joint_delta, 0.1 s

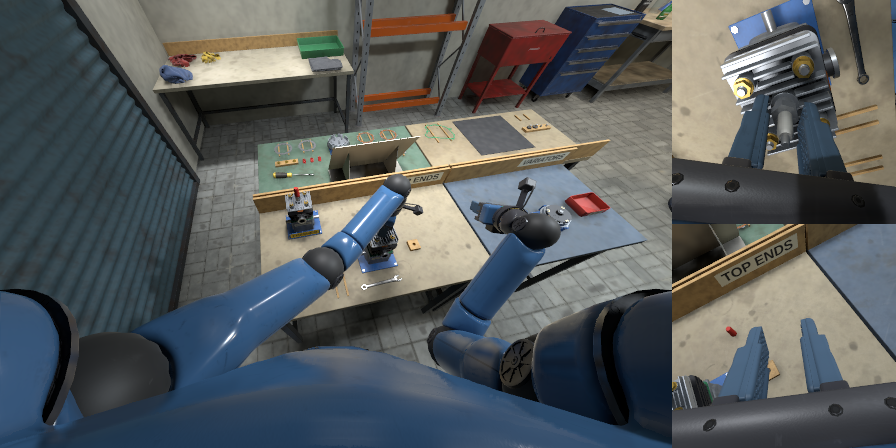R joints 36 9 129 21 -90 163, 521 -437 378, 78 -12 -62, -15 -99 -1, 31. L joints -40 46 51 0 -97 112, 545 -174 212, 0 0 -100, -95 31 0, 28. Torso joints 843. Base. Head 0 56. Camera 101 0 907, 56 0 -83, 0 -100 0

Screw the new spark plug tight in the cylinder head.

L499499502501499715489 B500500500 E500500
